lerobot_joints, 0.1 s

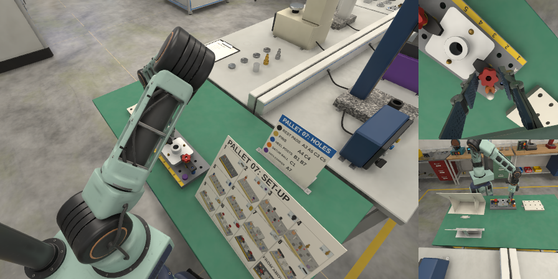R joints 16 50 55 107 -53 52 -147, 464 197 958, 0 0 -100, -53 85 0, 45. Torso joints 447. Base. Camera 11 -274 1655, 56 31 -77, 47 -88 -2
{"j1.pos": 16.1, "j2.pos": 50.4, "j3.pos": 54.8, "j4.pos": 107.2, "j5.pos": -52.8, "j6.pos": 52.3, "j7.pos": -147.1, "grip.pos": 33, "t1.pos": 447.1, "forward.pos": 0.0, "left.pos": 0.0, "turn_left.pos": 0.0}

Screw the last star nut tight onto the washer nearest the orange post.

{"j1.pos": 16.1, "j2.pos": 50.3, "j3.pos": 54.9, "j4.pos": 107.2, "j5.pos": -52.7, "j6.pos": 52.3, "j7.pos": -147.2, "grip.pos": 4, "t1.pos": 447.1, "forward.pos": 0.1, "left.pos": 0.2, "turn_left.pos": 0.0}
